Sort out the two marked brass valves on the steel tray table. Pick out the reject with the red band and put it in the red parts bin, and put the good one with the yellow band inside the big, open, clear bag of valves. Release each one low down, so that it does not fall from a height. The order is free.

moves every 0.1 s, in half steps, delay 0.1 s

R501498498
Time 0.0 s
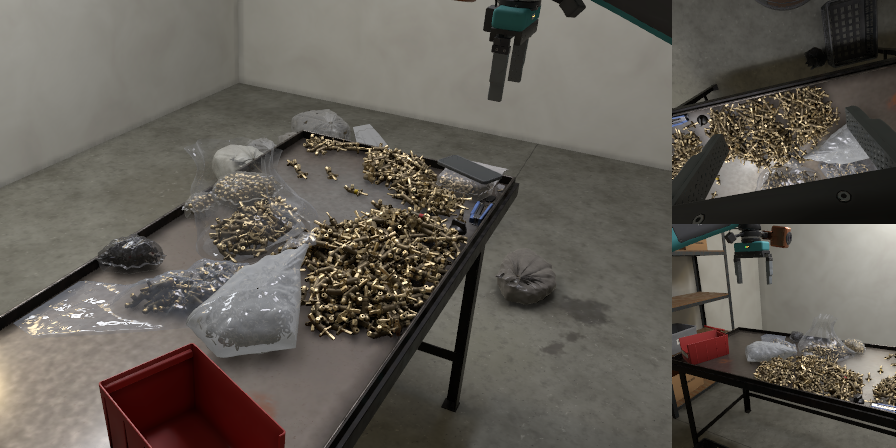C528 R572579523500600500456500410110

R498506511
R491518529
R480538560
R471556586
R464568606
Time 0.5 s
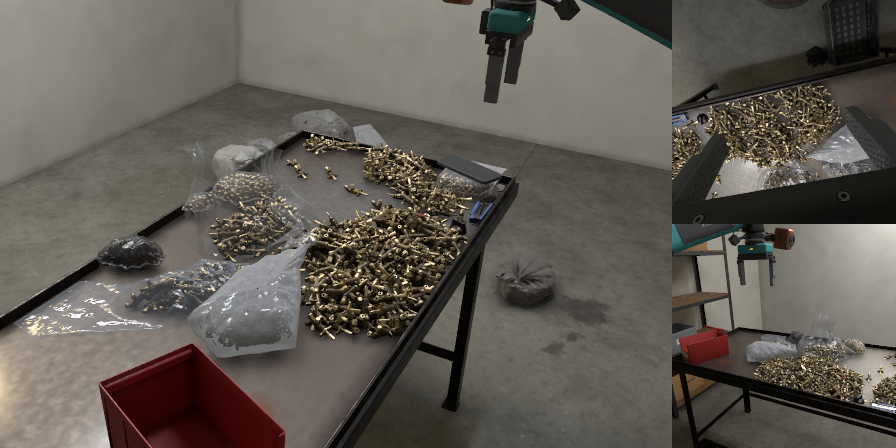C528 R570583529500600500456500410110

R462574615
R461576616
R461576616
R461576616
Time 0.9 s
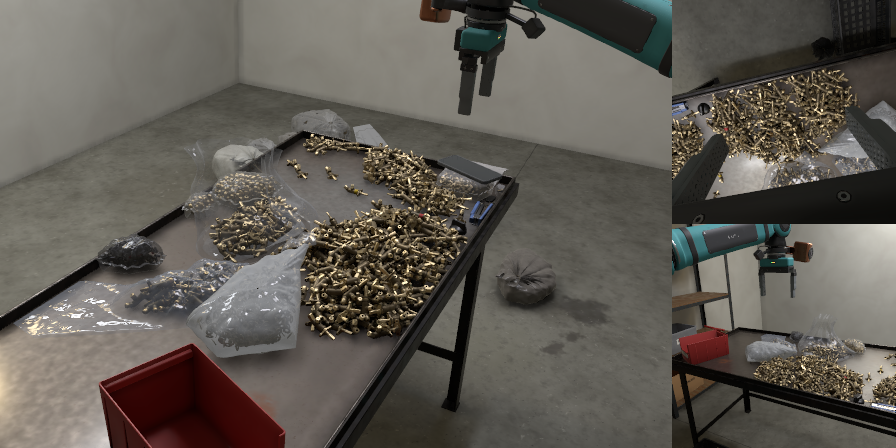C528 R563595548500600500456500410110

R461574619
R459574618
R459574618
R461576616
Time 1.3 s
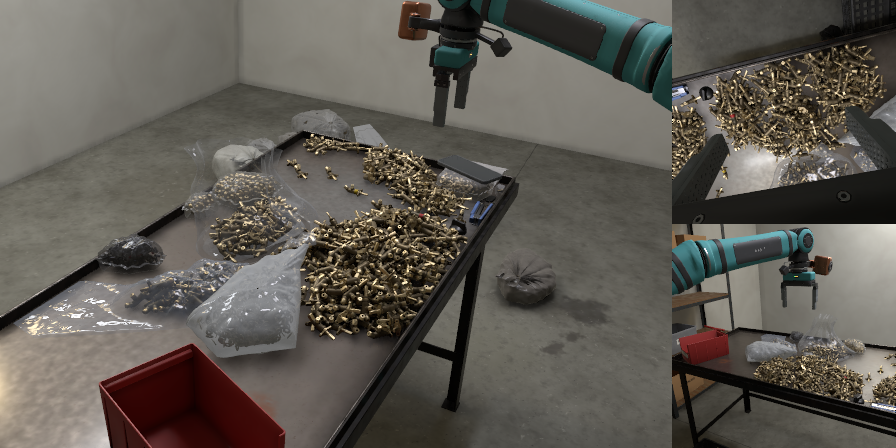C528 R556607567500600500456500410110

R461576616
R461576616
R459576618
R458576617
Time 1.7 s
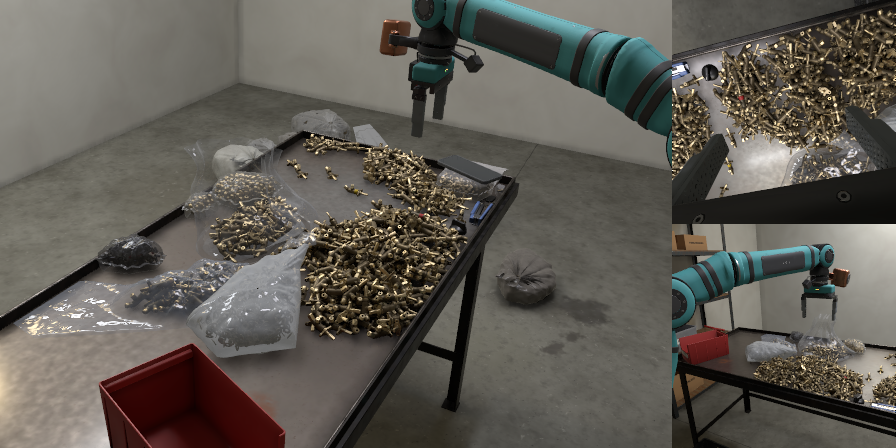C528 R550620587500600500456500410110

R459576618
R461574616
R459574615
R465566602
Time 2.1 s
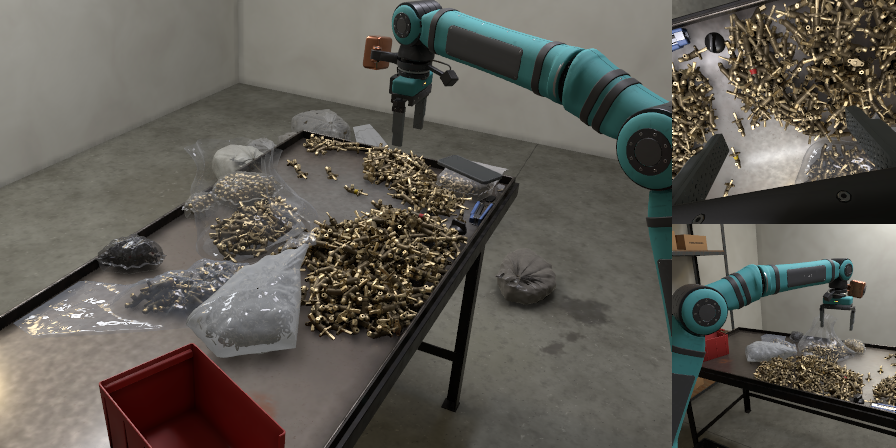C528 R544631604500600500456500410110

R472556584
R481536555
hold
hold
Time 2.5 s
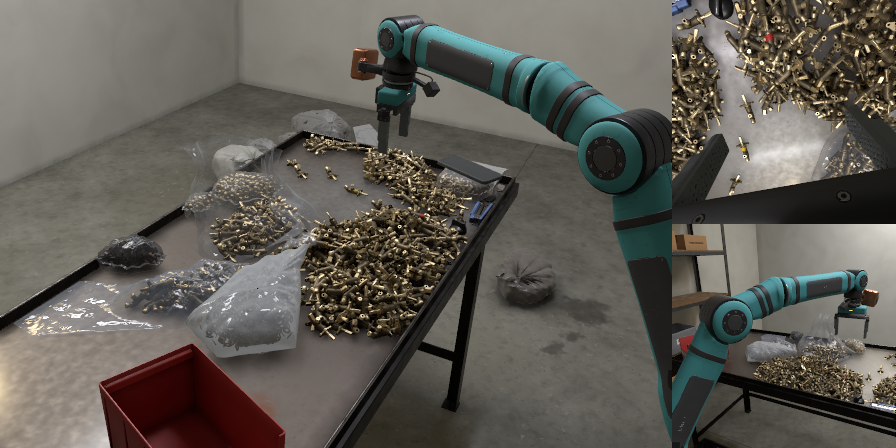C528 R538642619500600500456500410110

R500498500
hold
hold
hold
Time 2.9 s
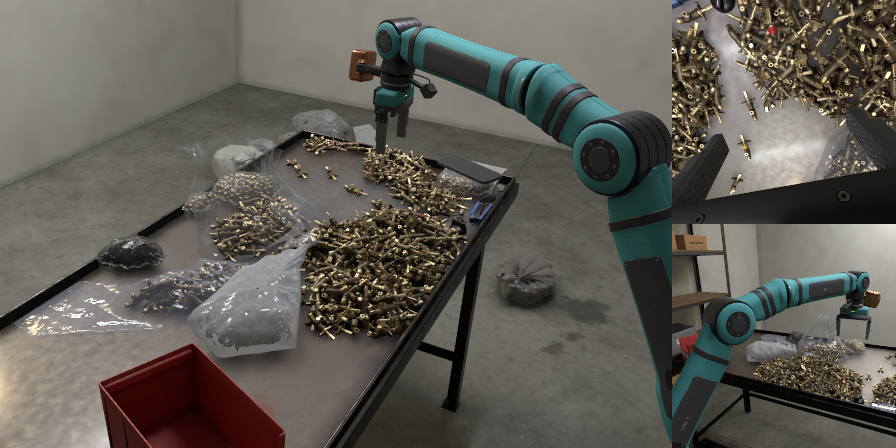C528 R538643621500600500456500410110

hold
R501494496
R502492494
hold
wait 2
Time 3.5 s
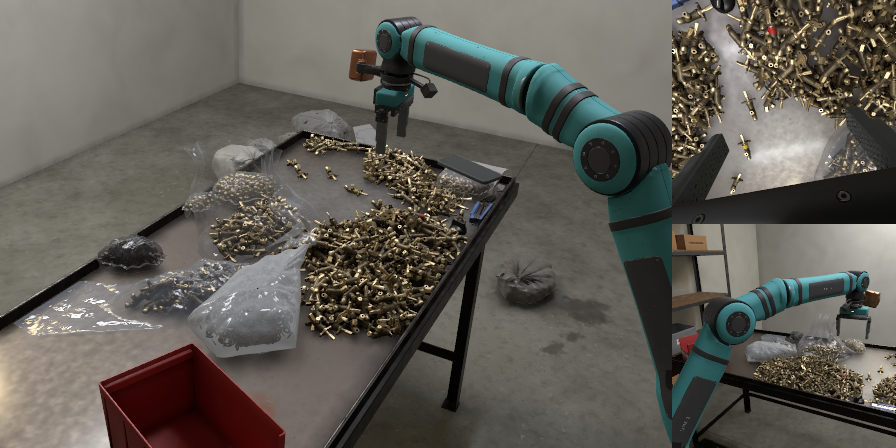C528 R538642620500600500456500410110

hold
R494510513500500500493
R487524534500500500478
R475548563
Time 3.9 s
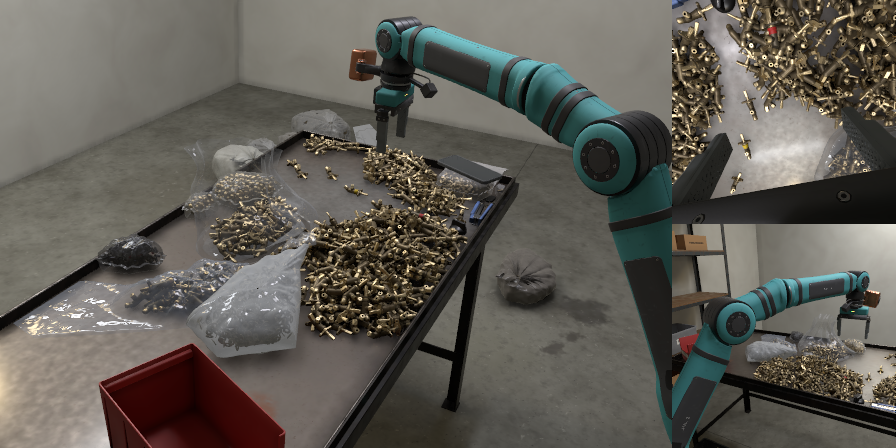C528 R537643622500600500456500410088

R468564583500500500486
R465574596
R462578602500500500485
R464580603
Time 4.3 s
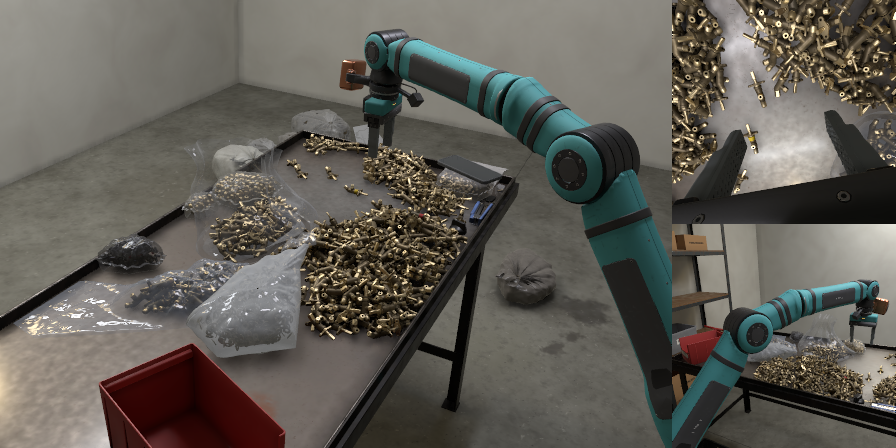C528 R532655637500600500456500410059

R461580604502500501486
R462580602
R463576598502500501493
R470566585
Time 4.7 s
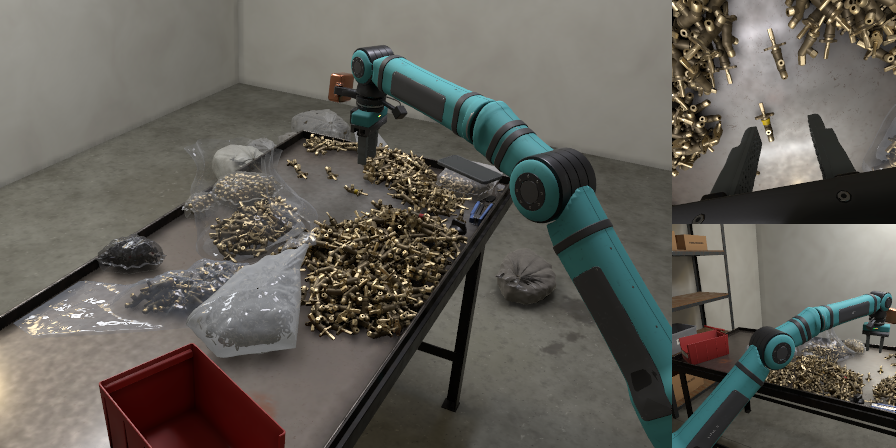C528 R525668654500600500456500410038

R476550564
R486528538
hold
hold
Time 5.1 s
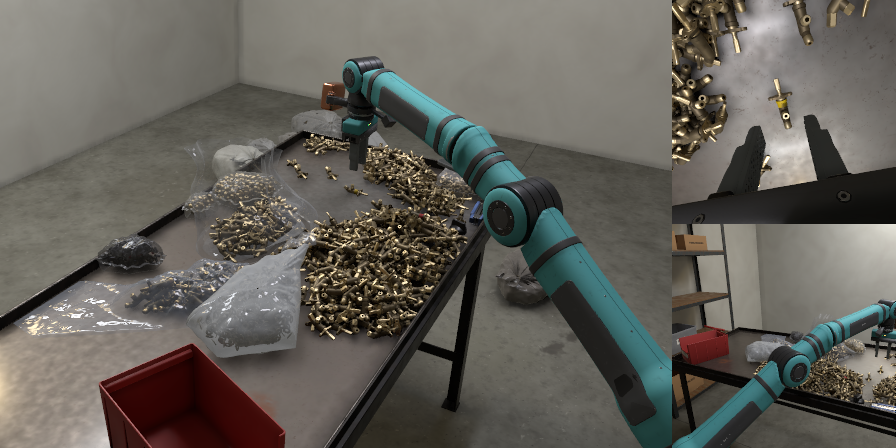C528 R522675663500600500456500410038

hold
hold
hold
R503498497
hold
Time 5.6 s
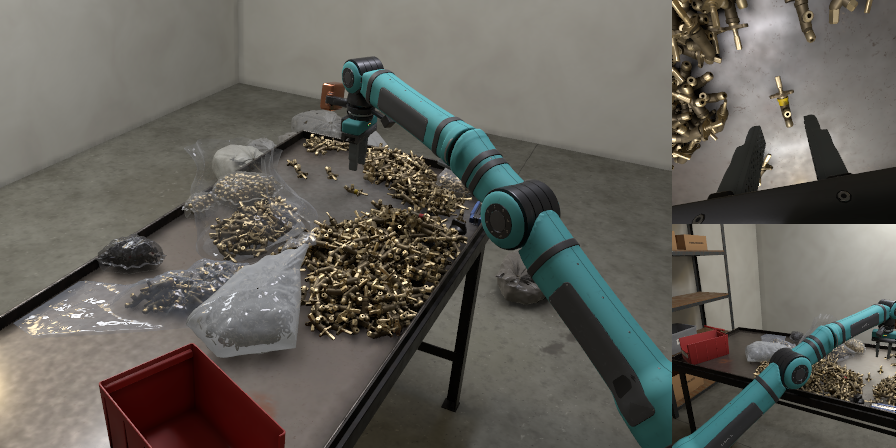C528 R522675663500600500456500410038

R504500495
hold
hold
hold
hold
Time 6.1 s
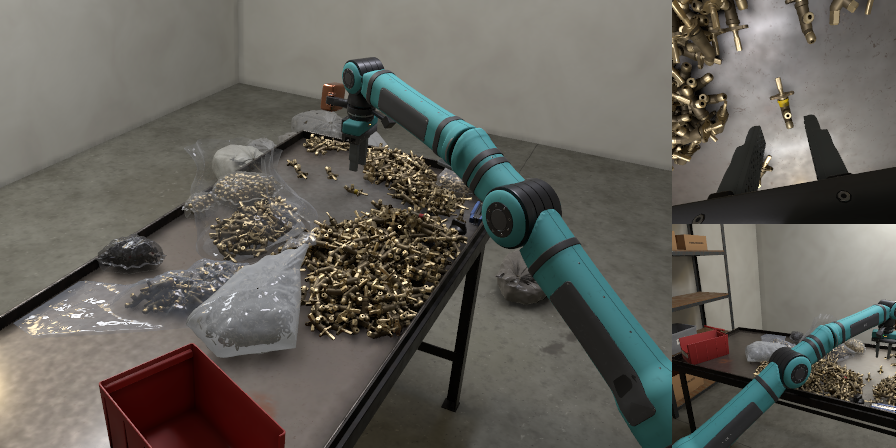C528 R522675663500600500456500410038

R501520498
R500542497500498500500
R500564497500496500500
R500568497500494500500
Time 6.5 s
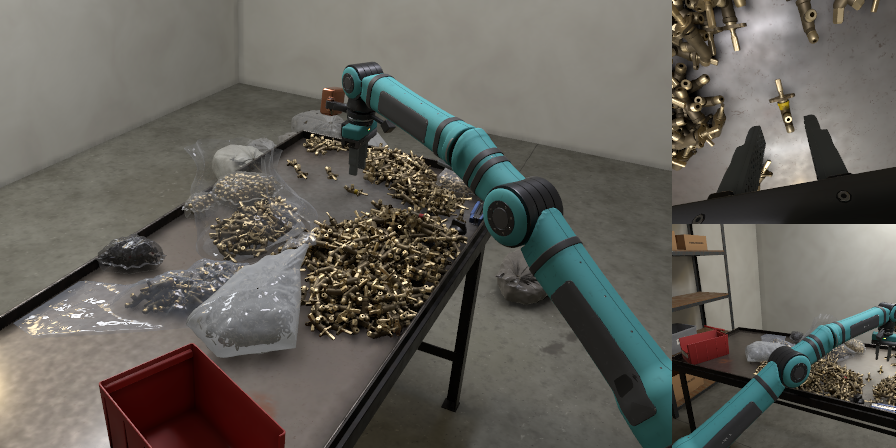C528 R522681663500600500457500410038

R501560496
R503548497
R503540497
R501534498
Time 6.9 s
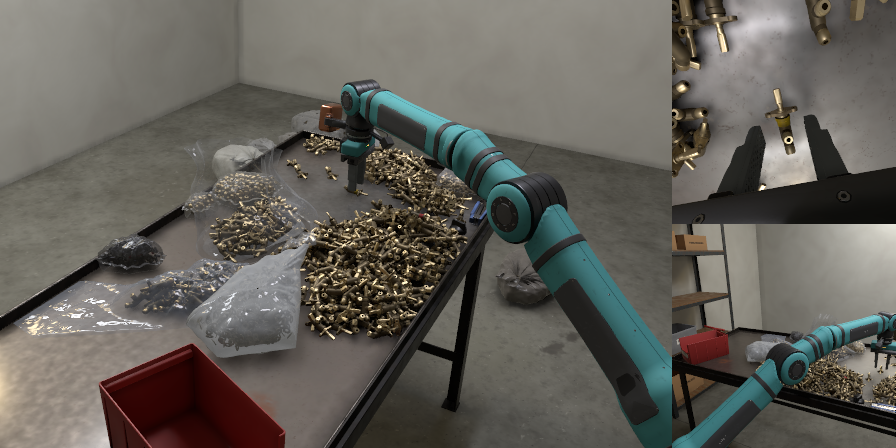C528 R522690663500600500458500409038

R500524497
hold
hold
R501496498500500500462
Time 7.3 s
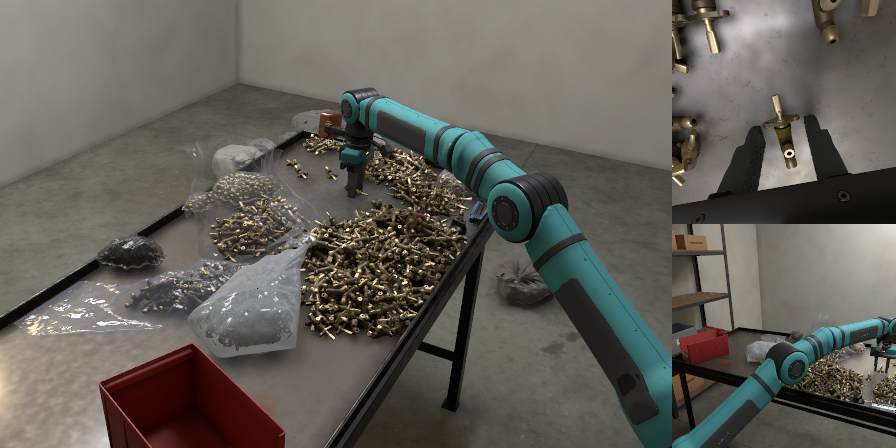C528 R522694663500600500458500409038

hold
hold
hold
hold
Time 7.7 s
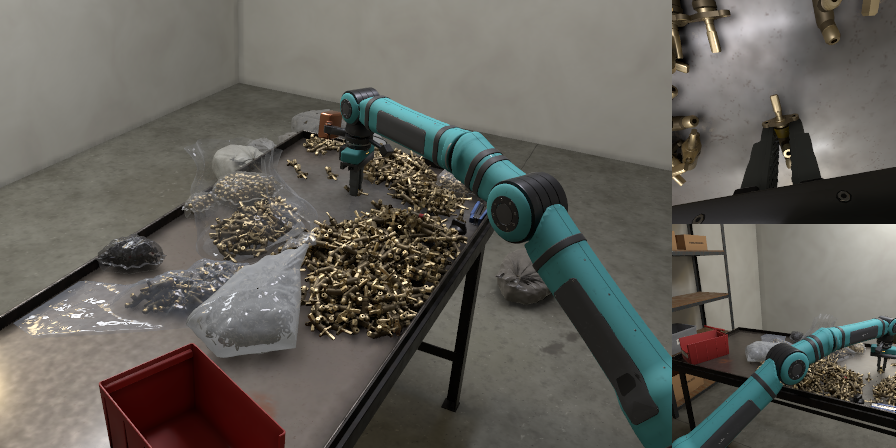C528 R522694663500600500458500409012

hold
hold
hold
R500494497
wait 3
R501472496
R501448496
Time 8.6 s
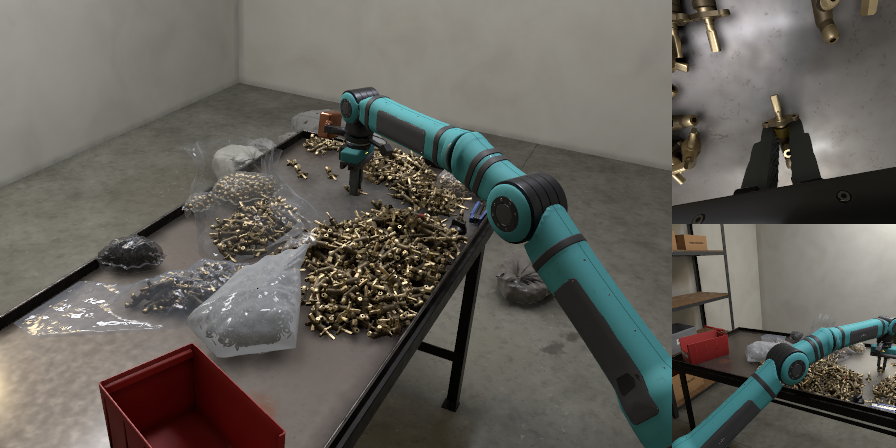C528 R522693663500600500458500409012

R494420492
R488406487503498500500
R479412482506486500500
R474420478510474501500
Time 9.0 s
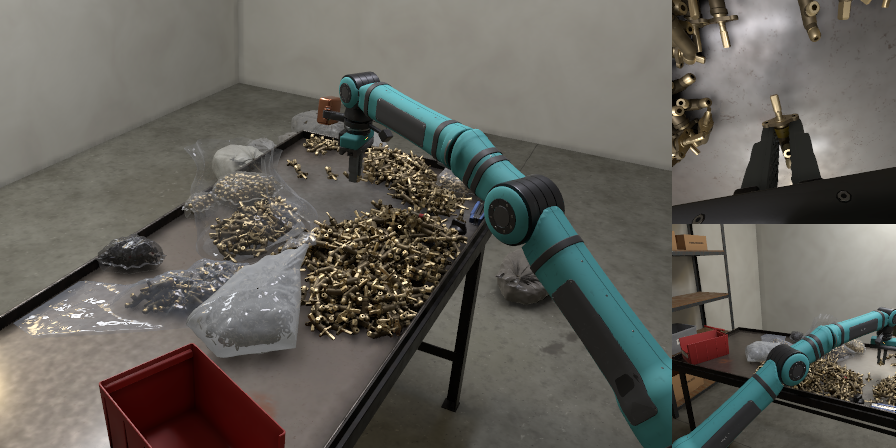C528 R520681662500600501460501408012

R465420473514462502500
R455410467517456502500
R448402463519454503500
R446400462519454503500
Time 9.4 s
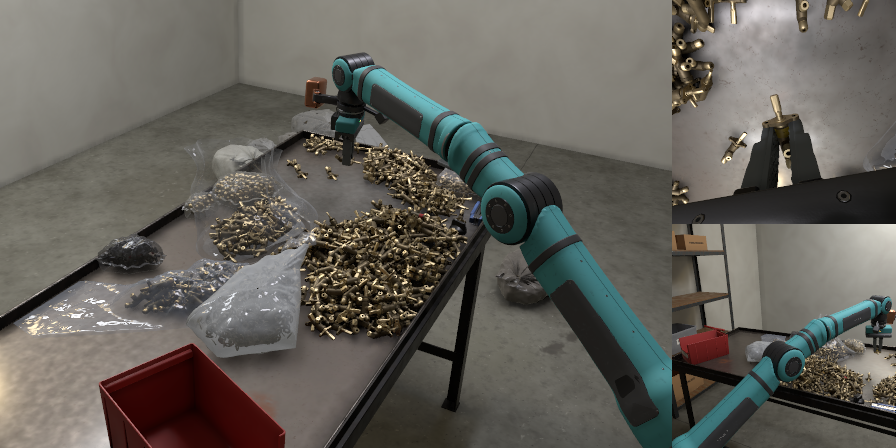C528 R513667658498600509482509402012

R446406462519454503500
R446410459519454503500
R444418457519454503500
R441424455517454502500
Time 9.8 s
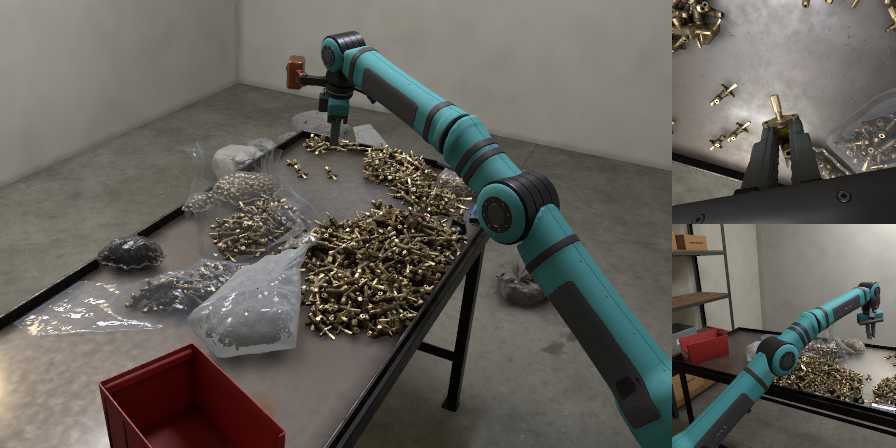C528 R504653652493598518507519402012

R438428455517454502500
R437434454517454502500
R434438451519454503500
R431442448519454503500
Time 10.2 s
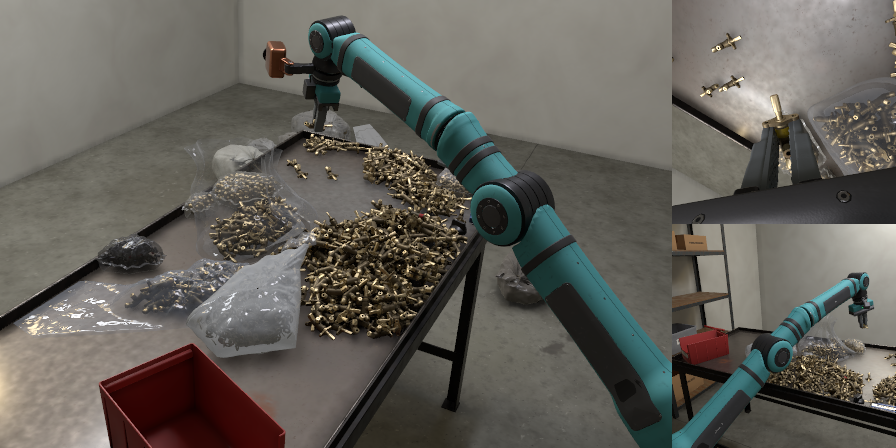C528 R493642645487596525532528410012

R428446446519454503500
R425454443517454502500
R423460442517454502500
R422462438519454503500
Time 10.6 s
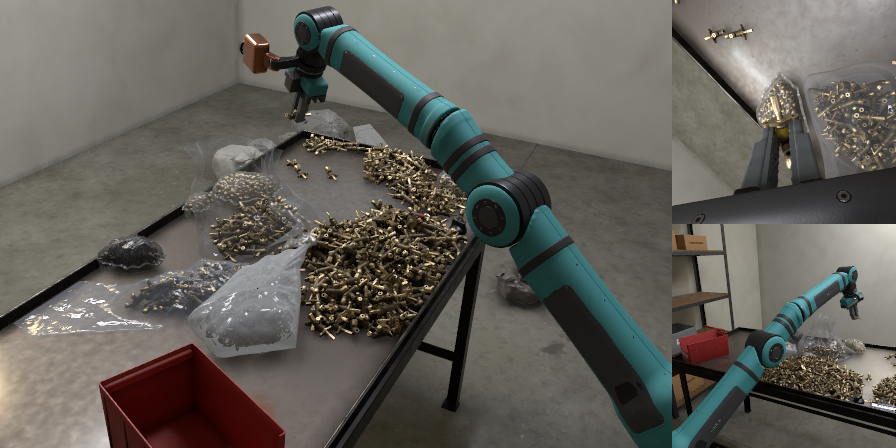C528 R481634637479593530554537424012

R419468438517454504500
R417472437517454504500
R419478438517454502500
R422482441517454502500
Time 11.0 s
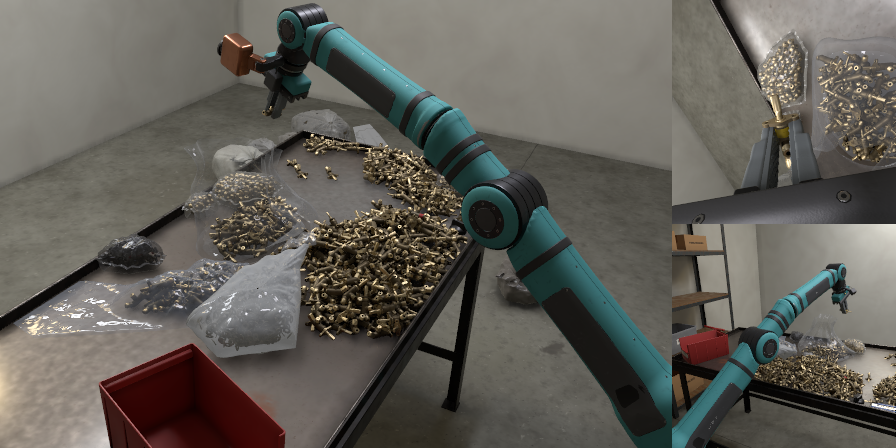C528 R467630627469589533571544445012

R433484445514460502500
R450486457511470502500
R471490472507482501500
R486494485
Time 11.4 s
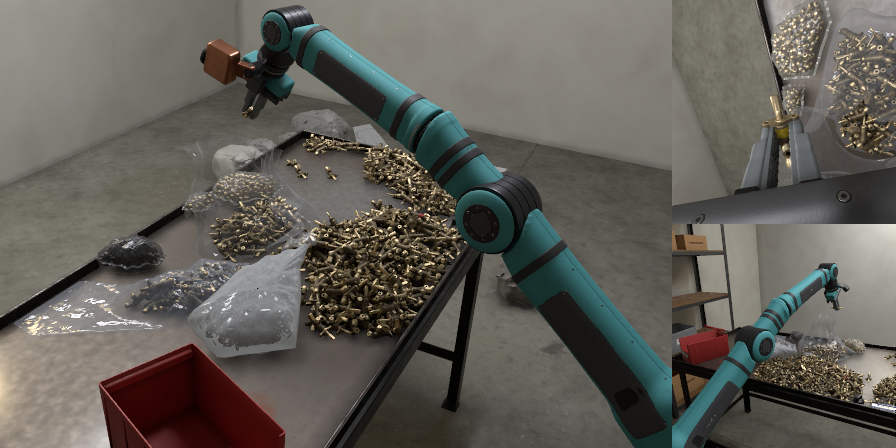C528 R458628620463587532579548463012

R497498495502496501500
hold
hold
R504496495
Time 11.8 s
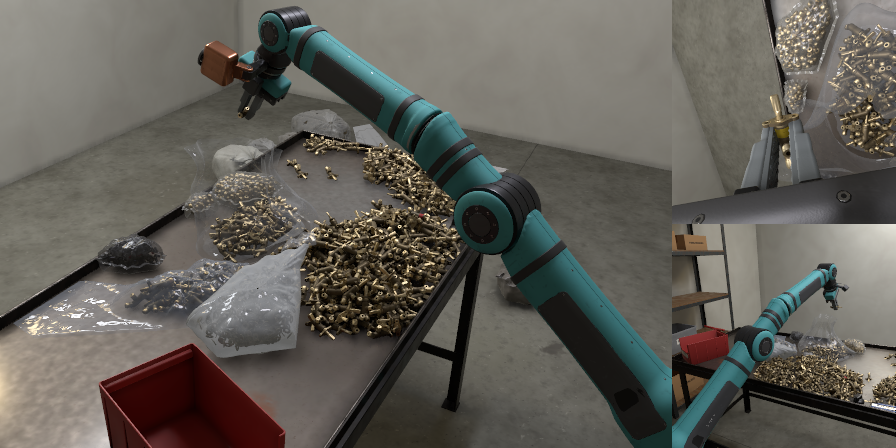C528 R457628620462587532580549464012

hold
hold
R497506476497500497500
R491520455494500495500
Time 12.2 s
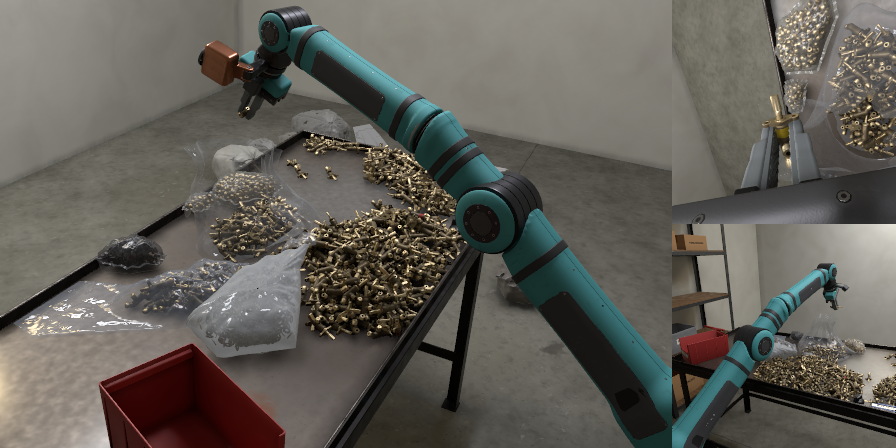C528 R457628620462587532580549464012

R483542428491500492500
R482562413488500490500
R487582423483500486500
R496600446480500477500
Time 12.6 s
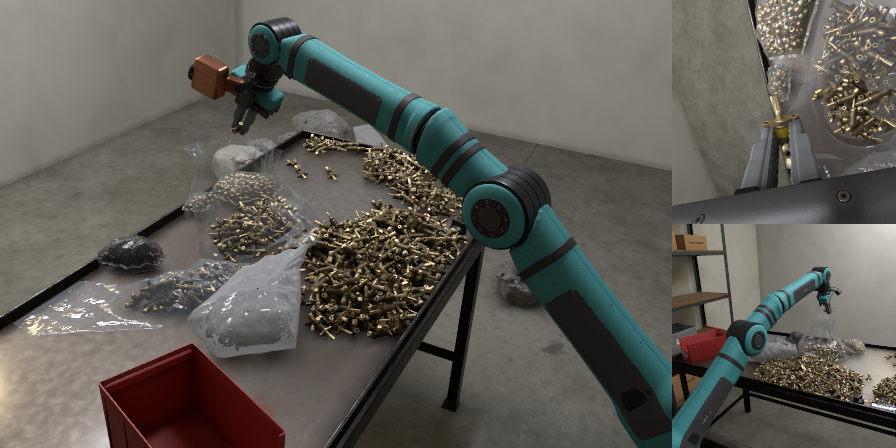C528 R454636609466590528582543462012

R502618470477500472500
R506630484476498469500
R508632488476500469500
R511628491478500470500
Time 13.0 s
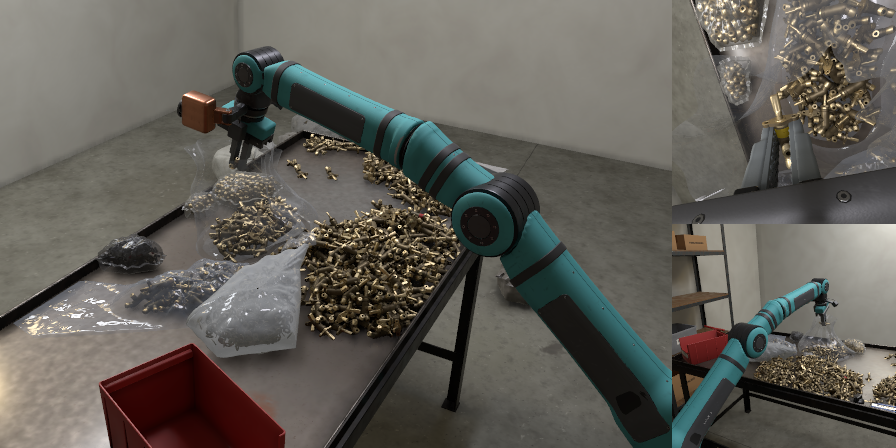C528 R454655604479597516587525458012

R509606492480500475500
R507582492484500481500
R505558494491500489500
R504548495
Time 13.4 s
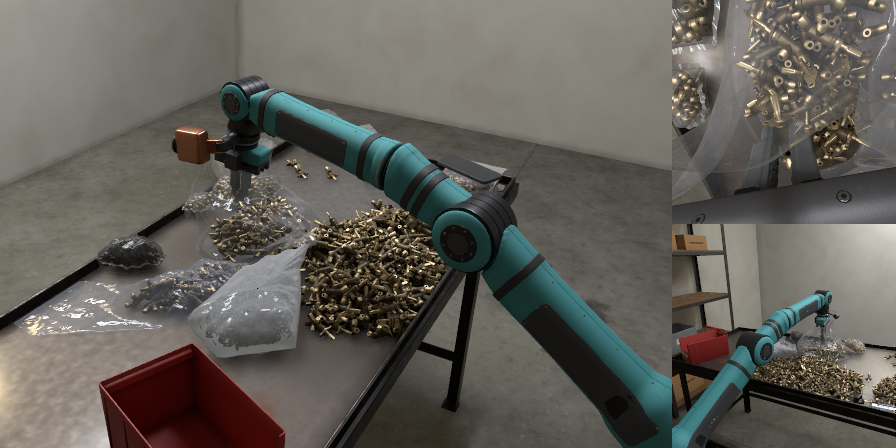C528 R455673604493600505589509456012

R504542495
R503538497500500500517
R501526498
hold
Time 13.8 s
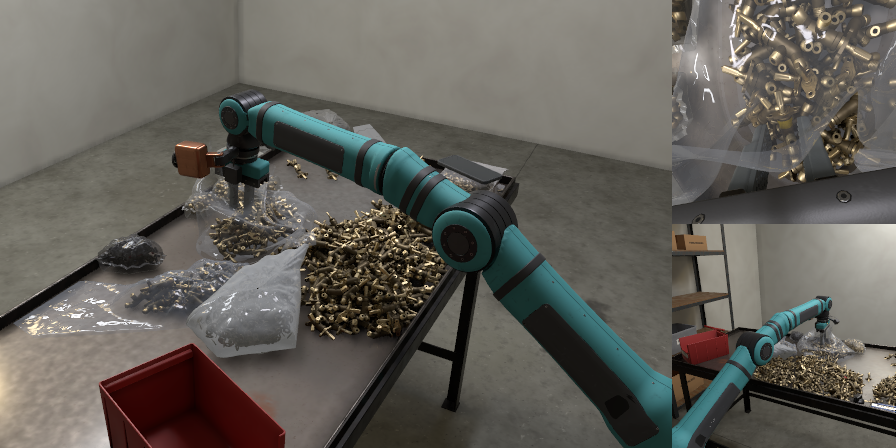C528 R456680603494600504589507456029

R500502497
hold
hold
hold
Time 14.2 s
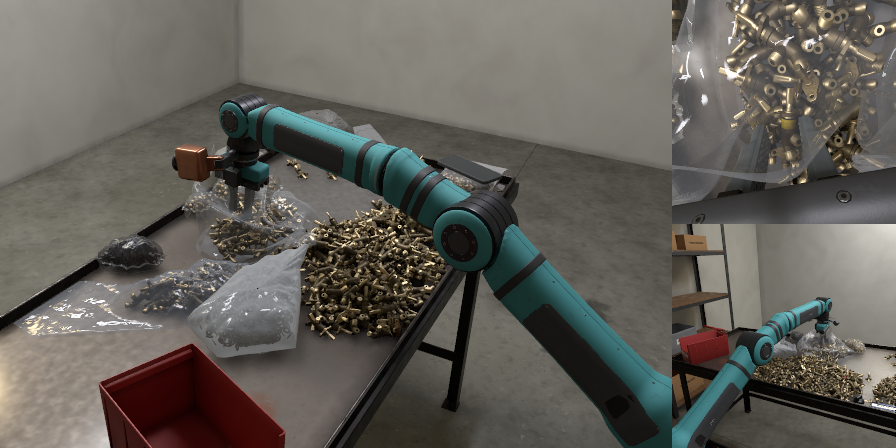C528 R455681603494600504589507456029

hold
hold
hold
hold
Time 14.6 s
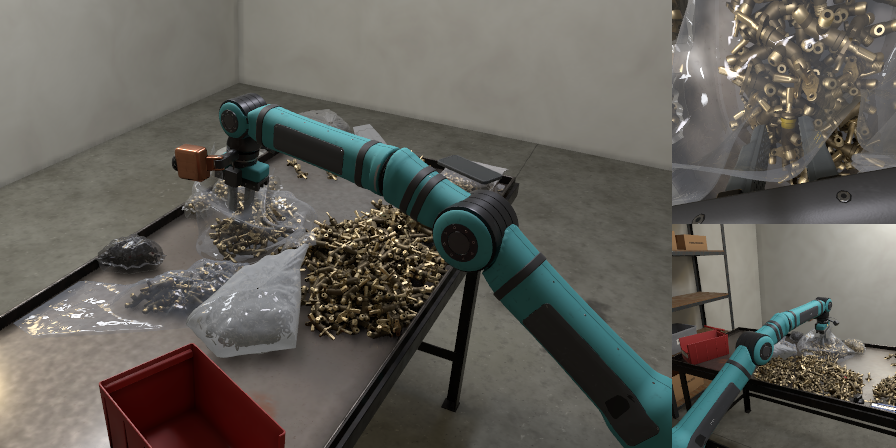C528 R455681603494600504589507456029

hold
hold
hold
hold
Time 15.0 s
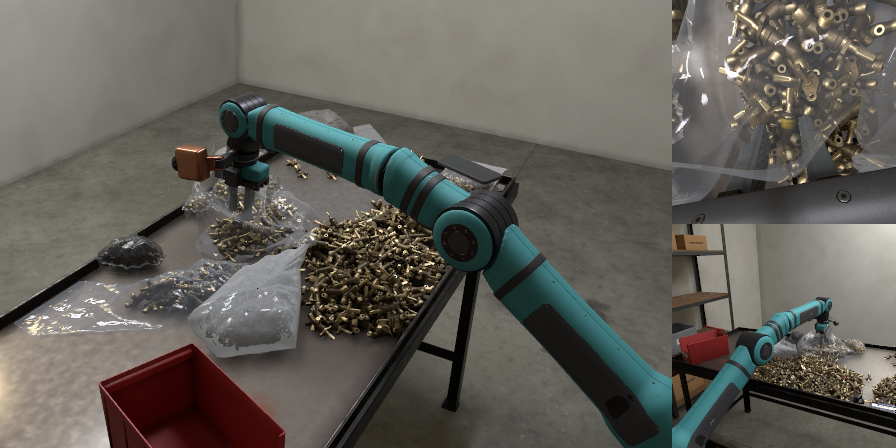C528 R455681603494600504589507456029

hold
hold
hold
hold
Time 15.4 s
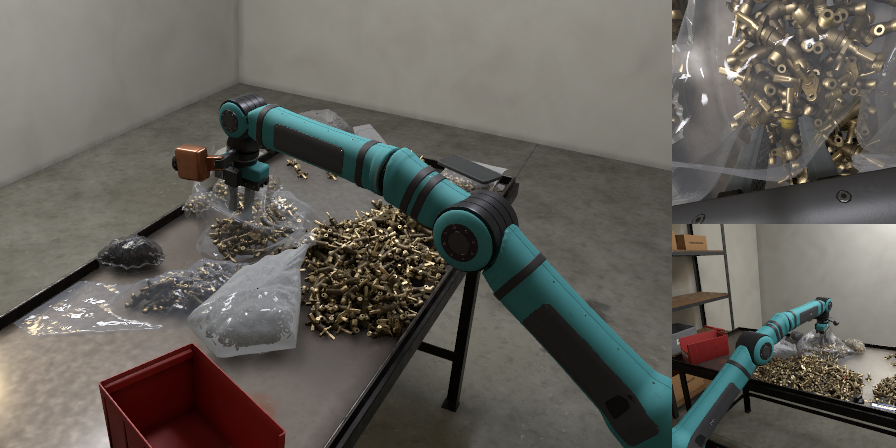C528 R455681603494600504589507456029

hold
hold
hold
hold
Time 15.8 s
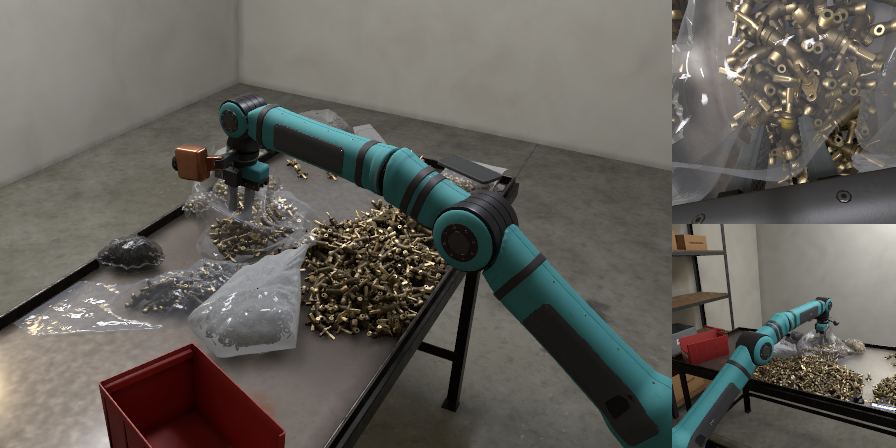C528 R455681603494600504589507456029

hold
hold
hold
hold
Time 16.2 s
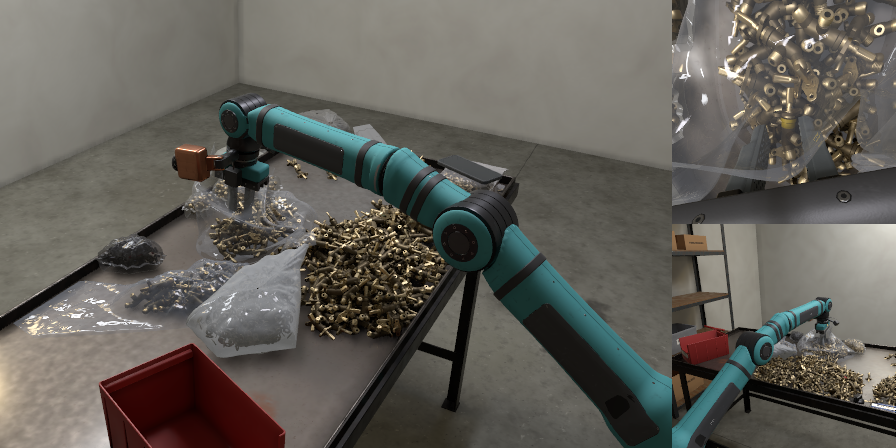C528 R455681603494600504589507456029

hold
hold
hold
hold
